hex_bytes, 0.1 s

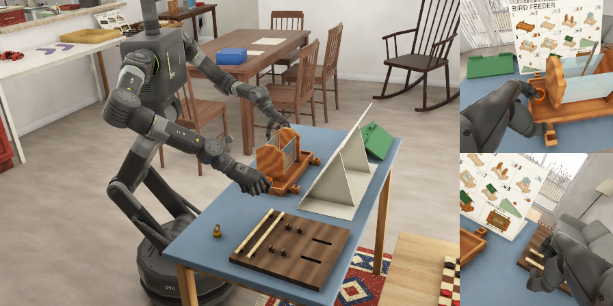R 36 764 1227, 26 96 12, 88 -18 -45, 20, tips 17 23 106, 16 74 108, 6 43 75, -10 40 66, -21 39 59. L 145 782 1683, -17 85 -50, -95 0 32, 55, tips 15 -12 125, 24 -81 126, 6 -82 125, -10 -40 66, -21 -39 60. Base. Camera 860, -3 44 90, 100 8 0

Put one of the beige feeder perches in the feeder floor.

78E8168117DE7BE81DD017F778D8067F984F8058008037EF8008008008008008008008008008008008006CD800800800800800800800800800800800800800800800800800800
